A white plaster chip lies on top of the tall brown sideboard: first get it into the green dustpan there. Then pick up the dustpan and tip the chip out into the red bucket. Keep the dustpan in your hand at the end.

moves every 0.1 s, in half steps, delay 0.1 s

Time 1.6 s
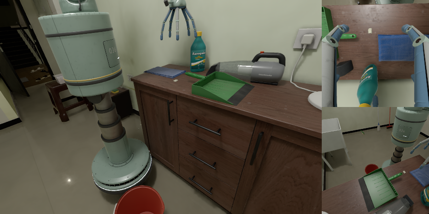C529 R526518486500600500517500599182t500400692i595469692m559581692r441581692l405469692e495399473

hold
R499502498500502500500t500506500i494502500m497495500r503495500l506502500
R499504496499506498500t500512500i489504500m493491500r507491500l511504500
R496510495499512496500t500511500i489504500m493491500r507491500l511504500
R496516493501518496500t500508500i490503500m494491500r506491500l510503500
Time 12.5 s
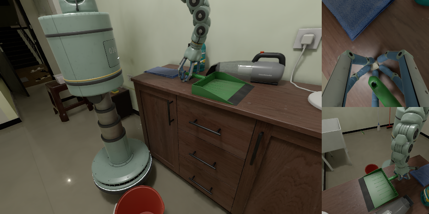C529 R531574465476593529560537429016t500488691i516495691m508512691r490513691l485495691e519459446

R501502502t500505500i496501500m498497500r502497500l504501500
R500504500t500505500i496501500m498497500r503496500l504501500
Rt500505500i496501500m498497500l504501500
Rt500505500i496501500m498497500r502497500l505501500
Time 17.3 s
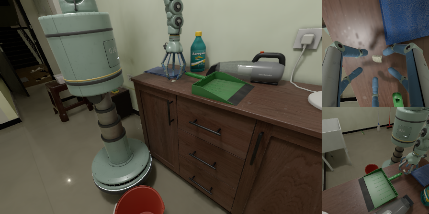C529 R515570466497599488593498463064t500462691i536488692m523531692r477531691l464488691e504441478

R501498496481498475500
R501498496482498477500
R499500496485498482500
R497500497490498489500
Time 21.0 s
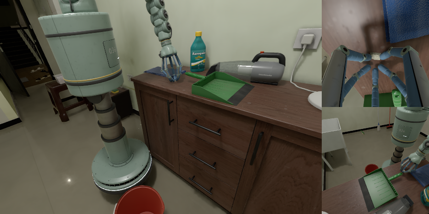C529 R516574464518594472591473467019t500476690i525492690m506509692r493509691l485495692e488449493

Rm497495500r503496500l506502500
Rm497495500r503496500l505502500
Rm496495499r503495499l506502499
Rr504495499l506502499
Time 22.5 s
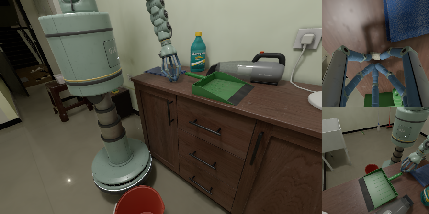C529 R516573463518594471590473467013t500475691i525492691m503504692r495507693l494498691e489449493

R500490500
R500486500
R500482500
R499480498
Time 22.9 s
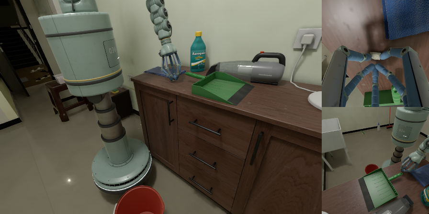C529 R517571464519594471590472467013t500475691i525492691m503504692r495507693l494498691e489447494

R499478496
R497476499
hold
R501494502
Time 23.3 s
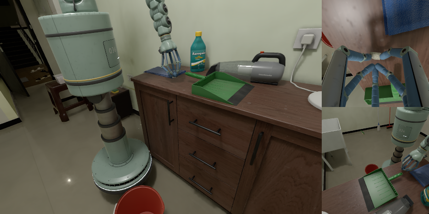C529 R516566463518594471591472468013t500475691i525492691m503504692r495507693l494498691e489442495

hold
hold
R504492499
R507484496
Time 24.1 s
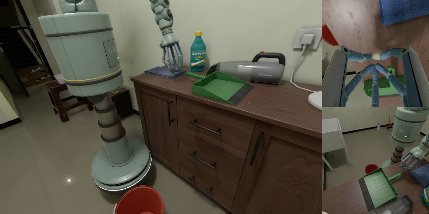C529 R520558461519594472590472468013t500475691i525492691m503504692r495507693l494498691e490435493

R548464461500498500500
R561476454
R571490447500496500500
R576498443500496500500
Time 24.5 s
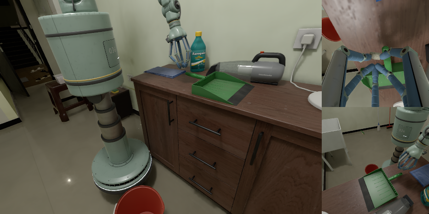C529 R531551453518594472591473468013t500475691i525492691m503504692r495507693l494498691e497428482

R576500438502496499500
R581500441502496499500
R576502438500496500500
R578504442502496499500
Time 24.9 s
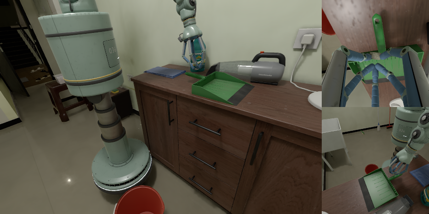C529 R547551440518595474592475470013t500475691i525492691m503504692r495507693l494498691e508429464

R576506443
R572514444499496498500
R566528450499496498500
R558540459
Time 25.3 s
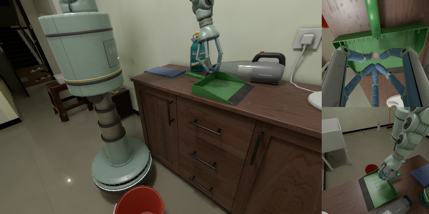C529 R563553427518595475593476472013t500475691i525492691m503504692r495507693l494498691e517435449

R547552465
R537558473
R528554484
R518550490
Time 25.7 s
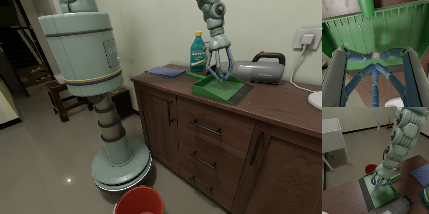C529 R573564420518595475593476473013t500475691i525492691m503504692r495507693l494498691e521450442

R509538497
R503530501
R503516503
R501512502
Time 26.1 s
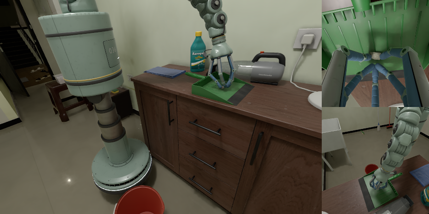C529 R574571418518595475593475473013t500475691i525492691m503504692r495507693l494498691e522459440

hold
hold
hold
R500502500t500499500i501500500m499498498r502497498l500500499
Rt500493500i506498500m508511500r494509499l487496501
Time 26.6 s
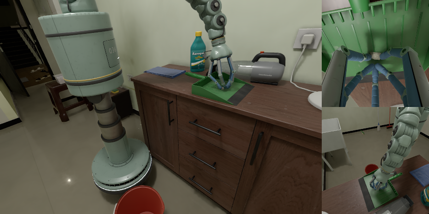C529 R574572419519595475593475473013t500475691i525492691m503504692r495507693l494498691e522461440

Rt500486500i512496501m518524500r484521499l473491501
Rt500486500i512496500m520528500r482524499l470490500
R498498501t500489500i509497500
R498498501t500492500i506498500
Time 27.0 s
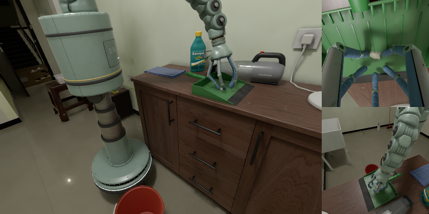C529 R575572419519595475593475473053t500464691i534489691m518525692r482525692l470490692e522461440

R500490500t500494501i504499501
R501480502501500502500i501500500
R499462503503502501500t500501500
R497446503503502503500t500503500i499500500
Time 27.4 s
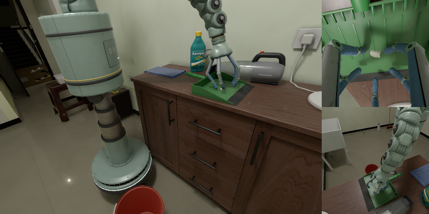C529 R574570419518595475593475473072t500455692i541487692m524533692r476533691l461487691e522459440

R495434504504504505500t500503500i499500500
R492434509504506507500
R490440514509508508500
R483450518513512513500
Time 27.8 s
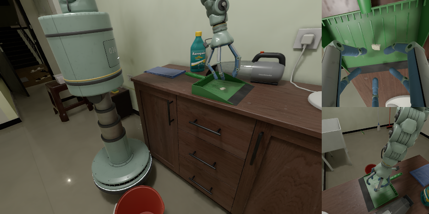C529 R573557420515596477593478470070t500458692i539487691m524533692r476533691l461487691e522447440

R476464523516516518500
R472474530517518520500
R469480534520518521500
R470482531520518521500
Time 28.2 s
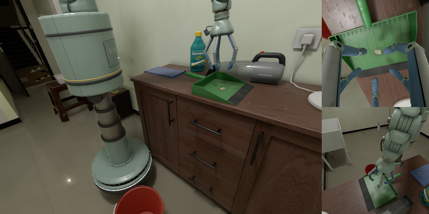C529 R567549425503599487591491458070t500459692i539487691m524533692r476533691l461487691e522440439

R467488532522518520500
R465492535522518520500
R463496536520518521500
R463502536520518521500
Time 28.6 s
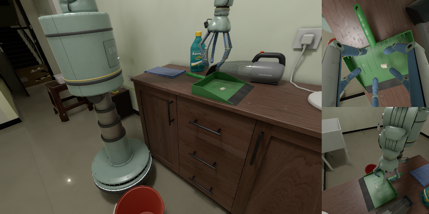C529 R559546434489599502584511447070t500459692i539487691m524533692r476533691l461487691e524441435

R464502537522520520500
R460504537520518521500
R465504533516516518500
R472504529516514516500
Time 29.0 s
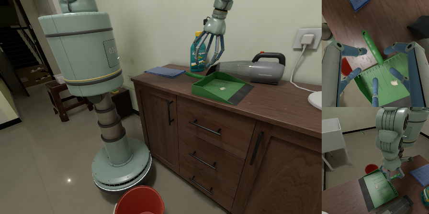C529 R551546443476595519573530439070t500459692i539487691m524533692r476533691l461487691e524446432

R481502519512510511500
R487502513509506508500
R492500507
hold
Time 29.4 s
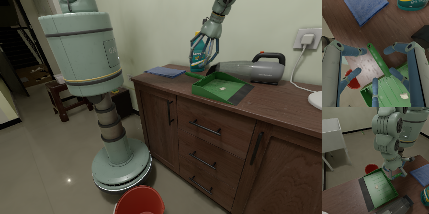C529 R546546448470591529566541437070t500459692i539487691m524533692r476533691l461487691e524449430

hold
hold
R499512503
R495524504
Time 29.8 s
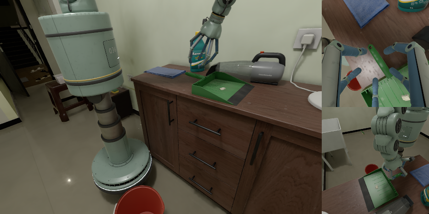C529 R545546448470591530565542437070t500459692i539487691m524533692r476533691l461487691e524450429

R492542507
R488556508
R489558510
R492550509
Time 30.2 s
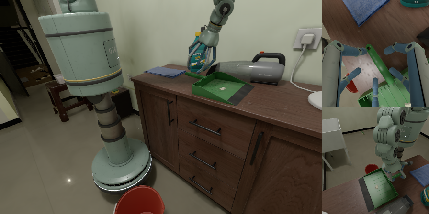C529 R543556450469590530565543437070t500459692i539487691m524533692r476533691l461487691e524456430

R494540506
R493532504
R497522503
R499514503
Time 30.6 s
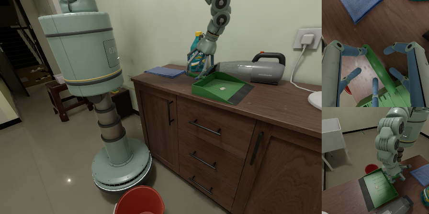C529 R542564451470591530565542437070t500459692i539487691m524533692r476533691l461487691e524463431

hold
R500500500
hold
hold
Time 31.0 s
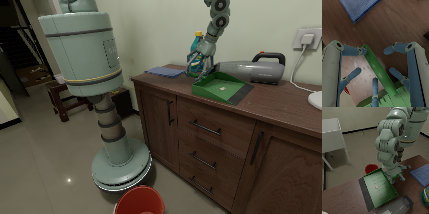C529 R542565451470591530565542437070t500458692i539487691m524533692r476533691l461487691e523464431

Ri496501500m497496500r503496500l504501500
hold
Ri496501500m497496500r503496500l504501500
Ri496501500m497496500r503496500l504501500
Ri496501500m497496500r503496500l504501500
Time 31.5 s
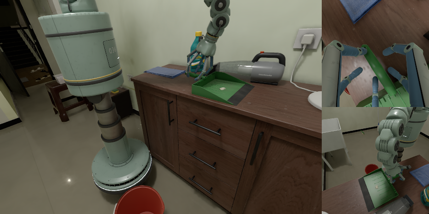C529 R542565451470591530565542437064t500458692i536488691m522530692r479529691l464488691e523464431

Ri496501500m497496500r503496500l504501500
Ri496501500m497496500r503496500l504501500
Ri496501500m497496500r503496500l504501500
Ri496501500m497496500r503496500l504501500
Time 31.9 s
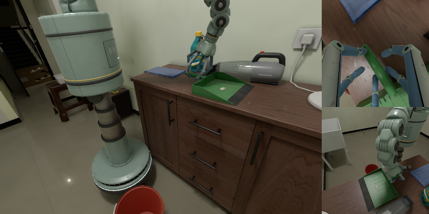C529 R542565451470591530565542437056t500458692i531490691m518525692r482524691l469490691e523464431

Ri496501500m497496500r503496500l504501500
Ri496501500m500500499r500499500l504501500
Ri496501501l504501501
Ri496501501l504501501
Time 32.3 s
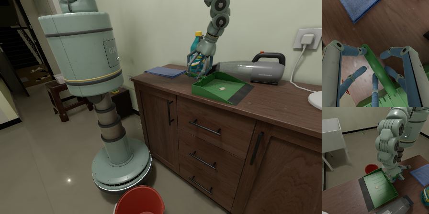C529 R542565451470591530565542437052t500458692i526492691m517523692r484522692l474492691e523464431

Ri495502500l504501500
Ri494502500m500500501l506502500
Ri494502500l506502500
Ri495502500l505502500
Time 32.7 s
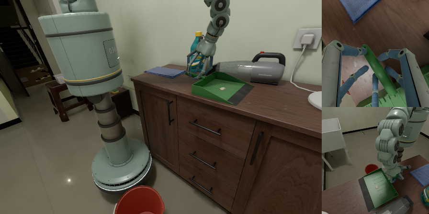C529 R542565451470591530565542437054t500458692i519494692m517524692r484522692l480494692e523464431

Ri494502500l506502500
Ri498501500l506502500
Rt500501500i497501499m499498500l501500500
Rt500516497i479507491m487482493r512483493l519506491
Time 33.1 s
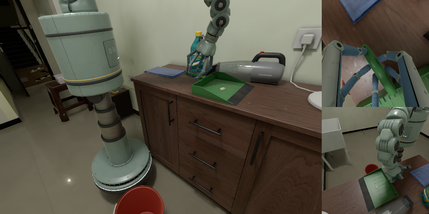C529 R542565451470591530565542437054t500458692i517495693m517524692r484522692l485495692e523464431

Rt500530491i461513479m476467483r524467483l537512479
Rt500540485i449517467m469457472r531458472l549516467
Rt500534487i450516468r530459473l548516469
Rm471460474r529460474
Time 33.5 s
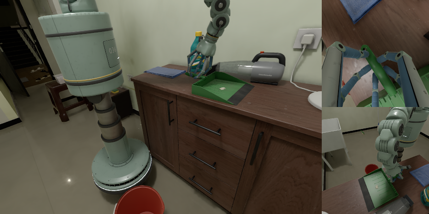C529 R542565451469590530565543437042t500466690i514495691m514520691r487518690l487496691e523465431

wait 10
R500500500
hold
hold
R500496500497500499500
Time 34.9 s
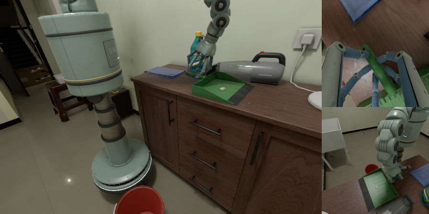C529 R542565451469590530565543437042t500466690i514495691m514520691r487518690l487496691e523465431

R497490499497500497500
R489480493494500496500
R480472486494500494500
R476466479493504492500
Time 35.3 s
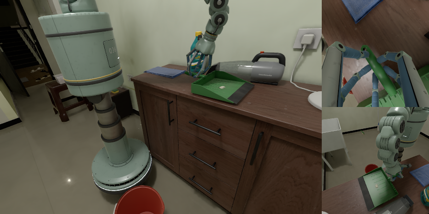C529 R540563450471591528566541436042t500466690i514495691m514520691r487518690l487496691e523460431

R474464473491508492500
R475468468492514494500
R479476469492522496500
R490486470495528497500
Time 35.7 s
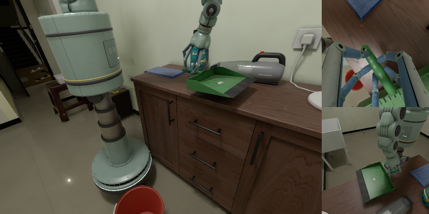C529 R536556444477594526562535430042t500466690i514495691m514520691r487518690l487496691e520444428

R504490473497532497500
R507498477497536499500
R509500476496538499500
R512500473496538499500
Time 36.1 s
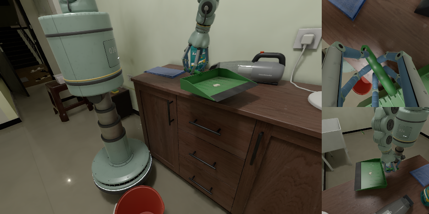C529 R536555439485594530543534416042t500466690i514495691m514520691r487518690l487496691e517440422

R515498470497538497500
R514498466497538497500
R512498466497538499500
R512498466497538499500
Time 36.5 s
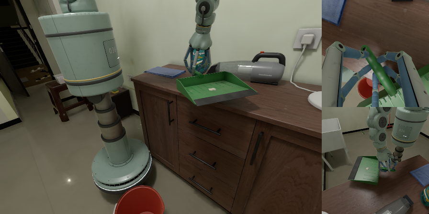C529 R539555432494594532518533407042t500466690i514495691m514520691r487518690l487496691e514439416

R511498465497538499500
R510498461496538499500
R509498459496538499500
R509498457497538499500
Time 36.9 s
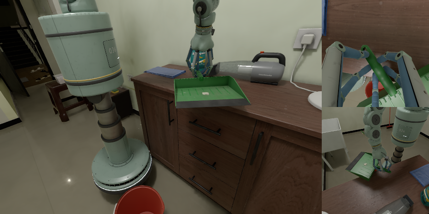C529 R543555423505595532488532406042t500466690i514495691m514520691r487518690l487496691e510438408

R509498453497538499500
R509498451496538501500
R506498449496538501500
R504500448498538501500
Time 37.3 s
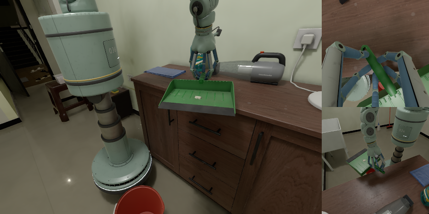C529 R545555414512595530465532412042t500466690i514495691m514520691r487518690l487496691e507438403

R501500447498538501500
R500500445496538501500
R501498441496538501500
R500498437496538501500e478506478
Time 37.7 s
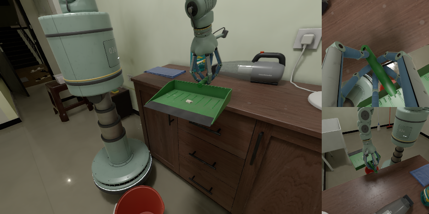C529 R546555403520595526442533426042t500466690i514495691m514520691r487518690l487496691e503438397

R497500435498536501500e479506482
R495498436498538501500
R496498432496538501500
R492504433496538501500
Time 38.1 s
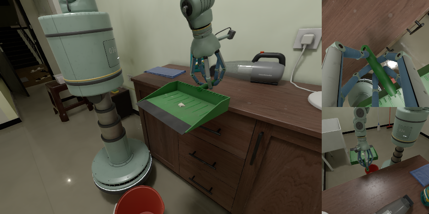C529 R546555388527594519424533445042t500466690i514495691m514520691r487518690l487496691e498439392

R492498431498538501500
R488498428498538501500
R485498425497538503500
R483500425497538503500
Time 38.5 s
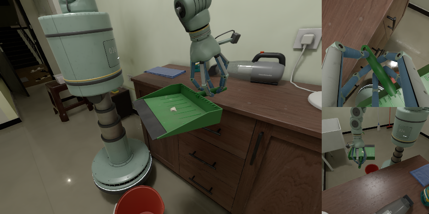C529 R544555370532594510410533471042t500466690i514495691m514520691r487518690l487496691e493441386

R480506429498536501500
R478522434498534501500
R475538439499532503500
R478558446499528503500
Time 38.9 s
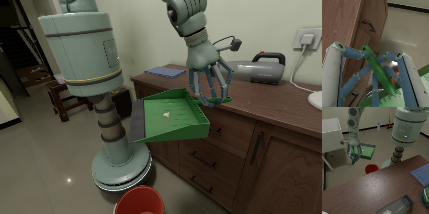C529 R540558357534594502406534492042t500466690i514495691m514520691r487518690l487496691e490444383

R481570449499526503500
R480586458499522503500
R482590464498518501500
R484580472498516501500
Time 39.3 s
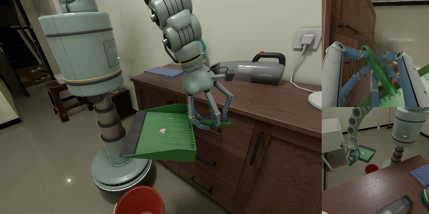C529 R536574347533594497406533509042t500466690i514495691m514520691r487518690l487496691e490459380

R487564479499512503500
R491542486499508503500i451515469r529459473l547514470e497528473
R496526493499506503500e499510471
R496510495
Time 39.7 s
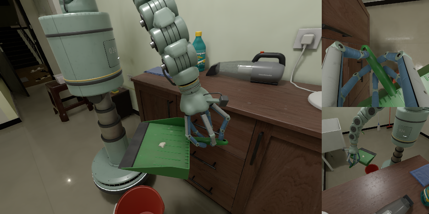C529 R533587342533594493407533517042t500466690i514495691m514520691r487518690l487496691e489473377

hold
R498498501
hold
R499498503
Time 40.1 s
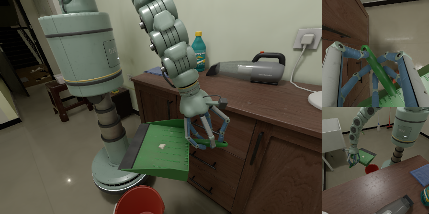C529 R533587342533594493407534517042t500466690i514495691m514520691r487518690l487496691e489473375

R498498501503500503500
R498502501
R500508500i451515468m472460475r529459473l547514470
R502514499i450515468m472460475r529459473l547514470e503514501
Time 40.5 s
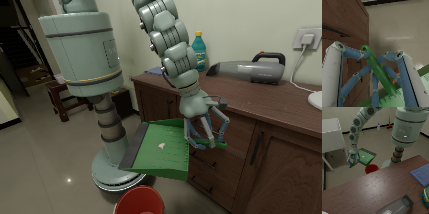C529 R533588342532594494407533518042t500466690i514495691m514520691r487518690l487496691e489473375

R500522500i451515469m472460475r529459473l547514470e502522499
R498532501i451515469m472460475r529459473l547514470e501532502
R500526500i451515469m472460475r529459473l547514470e501528504
R500514500i451515469m472460475r529459473l547514470e503516503
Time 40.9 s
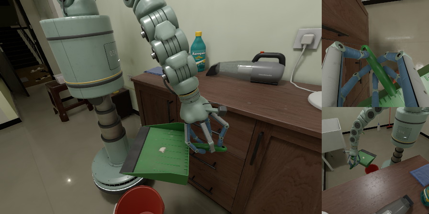C529 R533594342532594494407533518042t500466690i514495691m514520691r487518690l487496691e489478375

R499518503i451515469m472460475r529459473l547514470e503516503
R497526503i451515469m472460475r529459473l547514470e503524503
R498534501i451515469m472460475r529459473l547514470e503536503
R500538500i451515469m472460475r529459473l547514470e503540503
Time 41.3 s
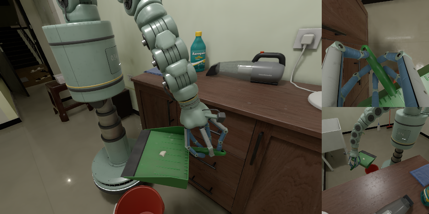C529 R533600342532594494407533518042t500466690i514495691m514520691r487518690l487496691e489485375

R500540500i451515469m472460475r529459473l547514470e503542503
R498538501i451515469m472460475r529459473l547514470e503540501
R500536500i451515469m472460475r529459473l547514470e503536501
R500538500i451515469m472460475r529459473l547514470e503538501
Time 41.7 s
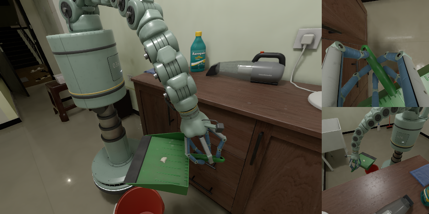C529 R533607342532594494407533518042t500466690i514495691m514520691r487518690l487496691e489492375

R498538501i451515469m472460475r529459473l547514470e503540501
R498540501i451515469m472460475r529459473l547514470e501540504
R500532500i451515469m472460475r529459473l547514470e503534503
R500532500i451515469m472460475r529459473l547514470e503532503
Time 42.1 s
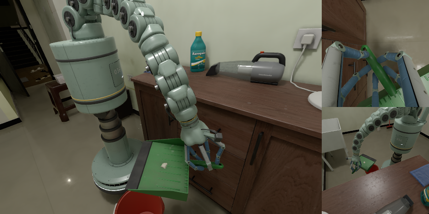C529 R533616342532594494407533518042t500466690i514495691m514520691r487518690l487496691e489500375

R499538503501500504500i451515469m472460475r529459473l547514470e503538503
R498530501i451515469m472460475r529459473l547514470e503530503
R500526500i451515469m472460475r529459473l547514470
Ri451515469m472460475r529459473l547514471
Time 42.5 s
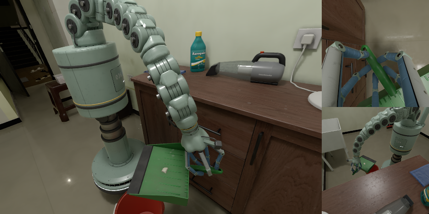C529 R533622342532595494407533518042t500466690i514495691m514520691r487518690l487496691e489508375

Ri451515469m472460475r529459473l547514471
Ri451515469m472460475r529459473l547514470e503496501
R499506503i451515469m472460475r529459473l547514470e503502501
R499508503i451515469m472460475r529459473l547514470e503506503
